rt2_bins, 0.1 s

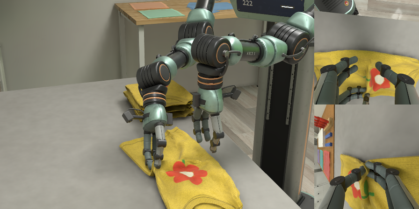R 750 6 830, 55 43 -71, -34 -66 -67, 0, tips 0 -9 145, 12 5 146, -12 6 146. L 638 84 867, 0 0 -100, 56 83 0, 40, tips 0 29 145, 12 -28 147, -12 -28 146. Base. Camera 1502 572 1379, -74 -55 -39, -60 80 -1

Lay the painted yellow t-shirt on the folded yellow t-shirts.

0 128 128 128 128 128 128 255 128 128 128 128 128 128 128 128 128 128 128 122 128 128 128 174 128 128 128 128 128 128 128 128 128 128 128 128
